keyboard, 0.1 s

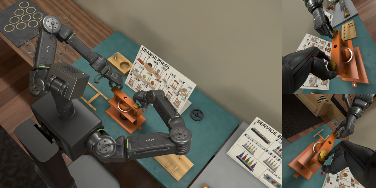R 51 1387 779, 1 100 1, -75 1 66, 21, tips 12 17 104, 11 65 106, 6 36 63, -8 34 56, -18 33 50. L -76 1386 880, -2 100 -1, -99 -2 17, 21, tips 12 -16 105, 13 -62 105, 6 -36 62, -9 -34 56, -18 -33 50. Base. Camera 1622, 4 85 52, 100 -5 0

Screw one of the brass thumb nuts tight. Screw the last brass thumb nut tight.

R> q11 x7 index 0 -1 0 L> w1 q11 x1
